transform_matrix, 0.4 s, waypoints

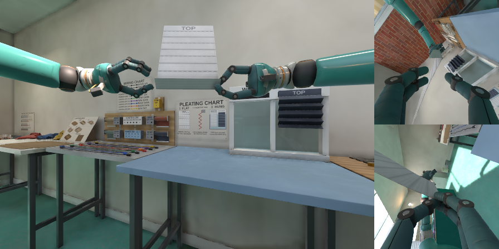R 588 -90 1094, 5 99 -12, 17 -12 -98, 0, tips 0 -2 143, 12 3 145, -12 4 145. L 607 119 1116, -1 -100 0, 73 0 -68, 31, tips 0 25 145, 12 -24 146, -12 -24 147. Base. Head 0 0. Camera 186 0 983, 100 0 0, 0 -100 0
right matrix: 0.984 0.168 0.052 0.588 -0.031 -0.123 0.992 -0.090 0.173 -0.978 -0.116 1.094; gripper: 0.000; thumb: 0.000 -0.002 0.143; index: 0.012 0.003 0.145; middle: -0.012 0.004 0.145
left matrix: -0.683 0.730 -0.010 0.607 0.010 -0.004 -1.000 0.119 -0.730 -0.683 -0.005 1.116; gripper: 0.031; thumb: 0.000 0.025 0.145; index: 0.012 -0.024 0.146; middle: -0.012 -0.024 0.147
base: 0.000 0.000 0.000
head: -0.001 0.001

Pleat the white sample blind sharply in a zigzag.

right matrix: 0.984 0.168 0.052 0.588 -0.031 -0.123 0.992 -0.091 0.173 -0.978 -0.116 1.094; thumb: 0.000 0.017 0.132; index: 0.012 -0.014 0.136; middle: -0.012 -0.010 0.137
left matrix: -0.388 0.892 0.232 0.608 0.006 0.254 -0.967 0.108 -0.922 -0.374 -0.104 1.127; gripper: 0.021; thumb: 0.000 0.018 0.145; index: 0.012 -0.017 0.146; middle: -0.012 -0.017 0.147
